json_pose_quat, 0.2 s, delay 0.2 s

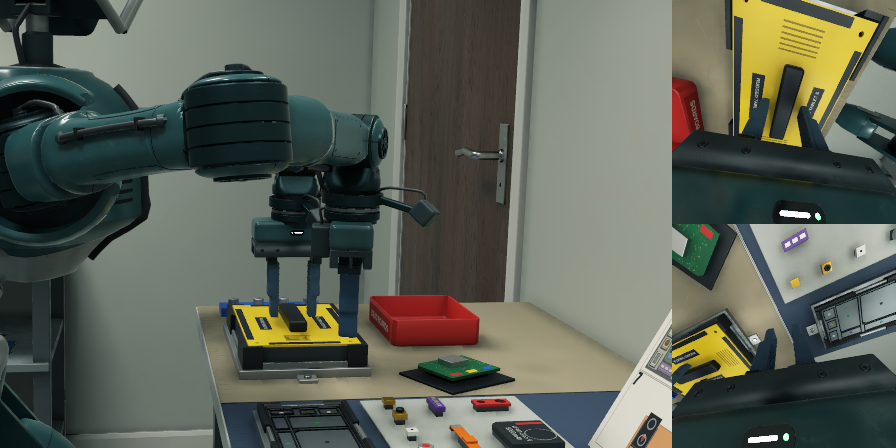R 391 -214 95, 0 0 -100, -19 -98 0, 23. L 360 6 63, 0 1 -100, -100 -1 0, 40. Base. Camera 160 -1318 371, 19 97 -14, 98 -19 3
{"right": {"position": [0.391, -0.214, 0.095], "rotation": [0.001, 0.995, -0.096, -0.002], "gripper": 0.023}, "left": {"position": [0.360, 0.006, 0.063], "rotation": [0.004, -0.709, 0.705, 0.001], "gripper": 0.040}, "base": [0.000, 0.000, 0.000]}

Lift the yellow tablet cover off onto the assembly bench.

{"left": {"position": [0.360, 0.006, 0.056], "rotation": [0.007, -0.709, 0.705, 0.000], "gripper": 0.009}}
